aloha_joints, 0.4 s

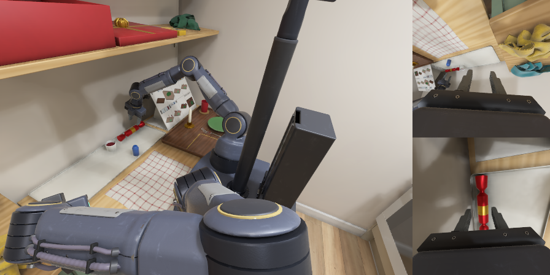R joints 9 58 15 66 -53 48 -61, 672 -238 855, 30 -11 -95, -95 -1 -30, 47. L joints -43 -32 -72 122 -8 41 -69, 346 373 1010, 58 -38 -72, 54 84 0, 40. Torso joints 509. Base. Camera -40 505 1472, 26 -77 -58, -91 -39 11
[-0.742, -0.558, -1.258, 2.121, -0.146, 0.721, -1.203, 0.36, 0.150, 1.012, 0.257, 1.160, -0.931, 0.846, -1.073, 0.43, 0.509, 0.000, 0.000, 0.000]

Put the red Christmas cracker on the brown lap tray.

[-0.741, -0.558, -1.258, 2.121, -0.147, 0.721, -1.203, 0.36, 0.191, 1.070, 0.332, 1.064, -0.855, 0.850, -1.158, 0.43, 0.509, 0.000, 0.000, 0.000]
